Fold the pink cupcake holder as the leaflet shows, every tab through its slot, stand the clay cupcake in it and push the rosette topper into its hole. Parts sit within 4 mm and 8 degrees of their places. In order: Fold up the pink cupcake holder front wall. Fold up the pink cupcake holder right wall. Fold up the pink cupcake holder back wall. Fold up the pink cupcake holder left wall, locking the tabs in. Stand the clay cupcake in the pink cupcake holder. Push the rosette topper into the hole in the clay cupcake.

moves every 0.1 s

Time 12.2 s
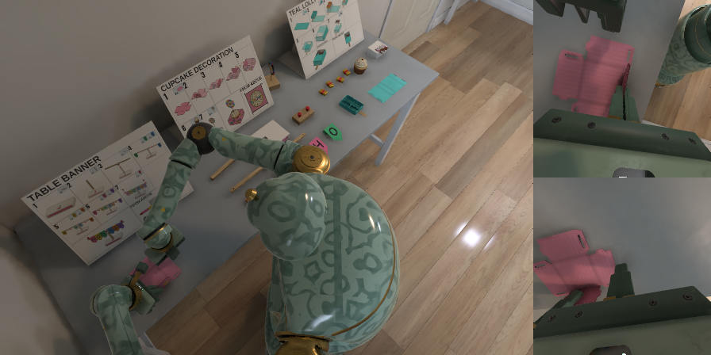C559 R425773337500600500563500577000e455696400 L418774311527591533577500436001e446721236

R500516502
R500514501
R499508499
R497504496
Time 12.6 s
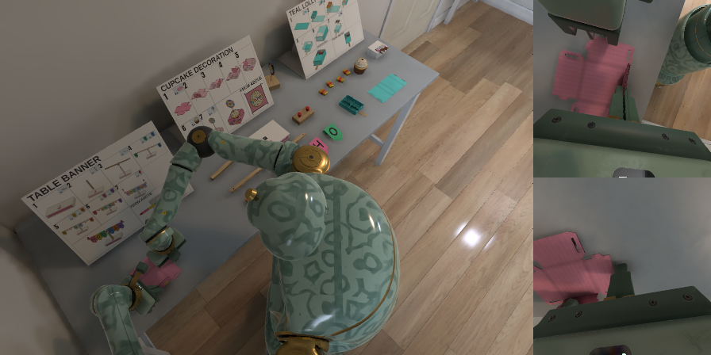C559 R425778338500600500563500578000e455700400 L418774311527591532577500436001e446721236

R495502494
hold
R497501496
R498499497
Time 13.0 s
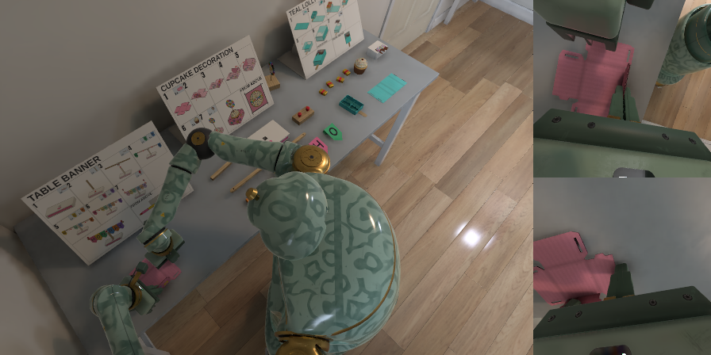C559 R424778337500600501563499578000e454700398 L418774311527591532577500436001e446721236

R498496497
R498492496
R498489496
R497488495498500502500
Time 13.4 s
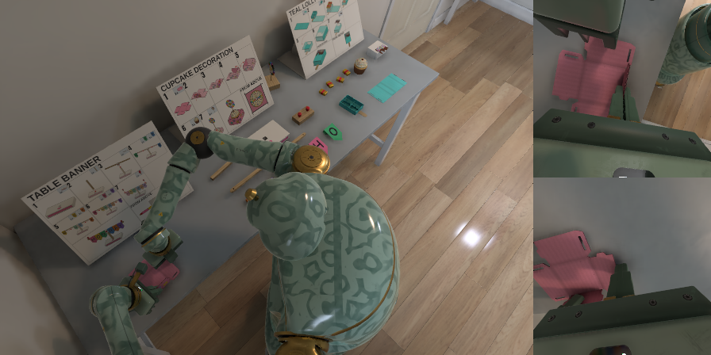C559 R423775336500600500563500578000e454698398 L417774311527591532577500436001e446721236

R496488494497500503500
R495489492496500503500
R494490491495500503500
R493492490495500504500
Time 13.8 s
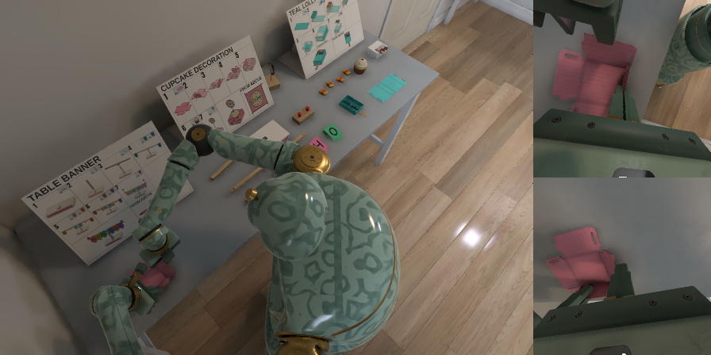C559 R421770333496600495563506578000e455696399 L417774311527591532577500436001e446721236

R493495490495500504500
R493497490496500503500
R493497491497500503500
R493499492498500502500
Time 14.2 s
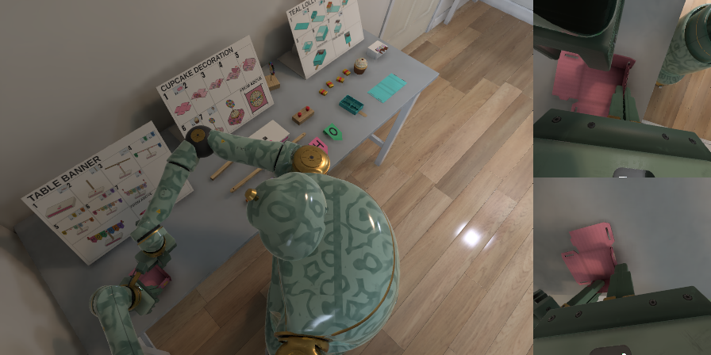C559 R418769329491599490562513577000e454697398 L418774311527591532577500436001e446721236

R495501493
R497502495 L502501501500500500500
hold
R501500501
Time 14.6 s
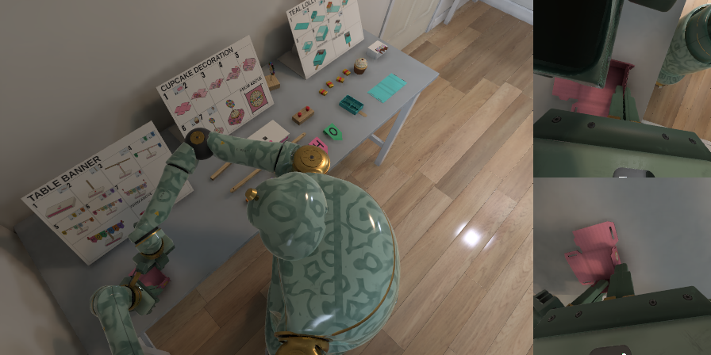C559 R417769328491599490562513577000e454697396 L418774311527591533577500437001e446721236

R503498503
R503494504
R500490503499500501500 L501501501
R488490504496500503500
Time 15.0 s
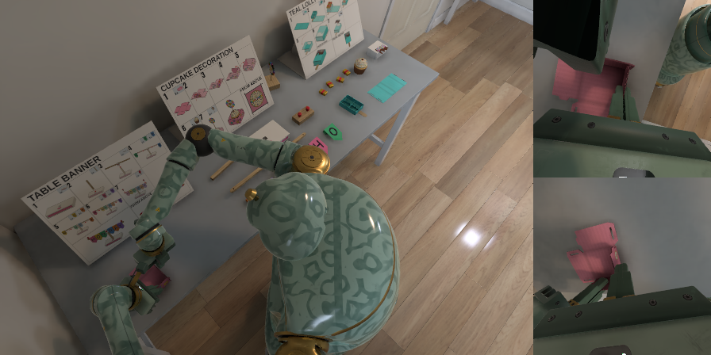C559 R417767329490599488562515577000e454696398 L418774311527591533577500437001e446721236

R474493507493500505500
R461500511492500506500
R453507513491500507500
R460515511493500506500
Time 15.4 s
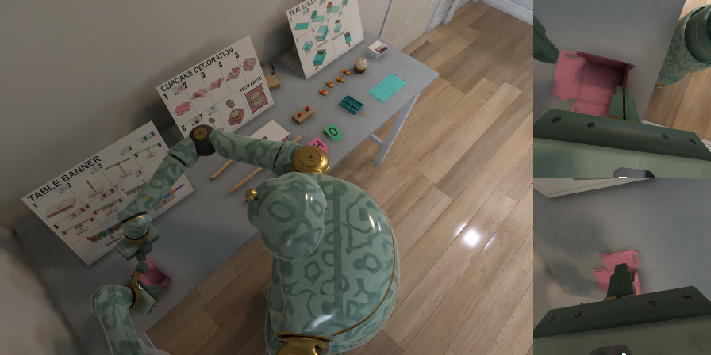C559 R400768334482595477560530574000e455700402 L418774311527591533577500436001e446721236

R472518508495500505500
R486511503
R496504501
hold
hold
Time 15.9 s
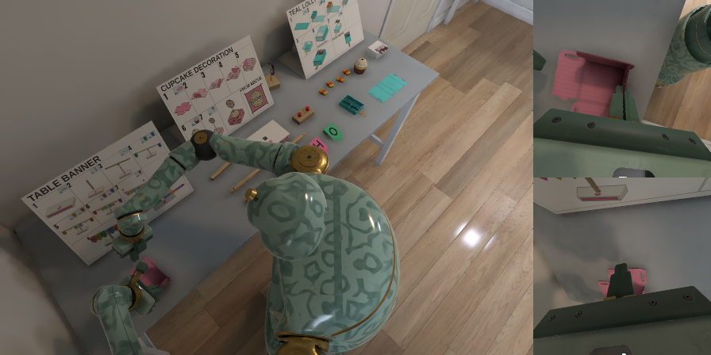C559 R394772335479594474559534573000e455705401 L418774311527591533577500436001e446721236

hold
hold
hold
R500499499
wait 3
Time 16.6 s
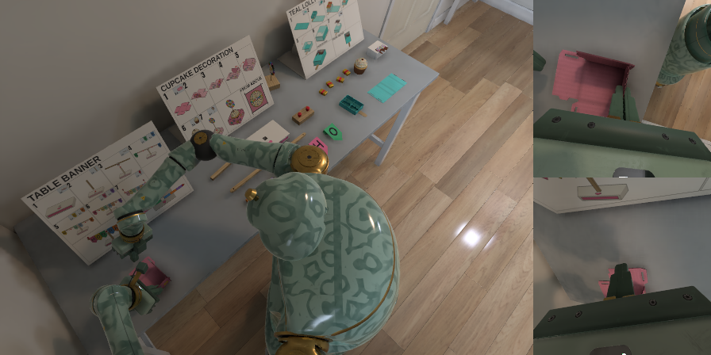C559 R394772335478594474559534573000e455705401 L418774311527591533577500436001e446721236

R499509500
R498517500
R499515499
R501508499
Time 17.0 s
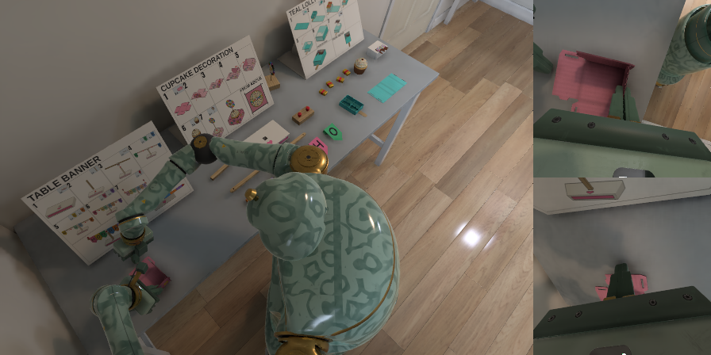C559 R394777335479594474559534573000e455708400 L418774311527591533577500436001e446721236

R505503497
R507502495
R507502495
hold
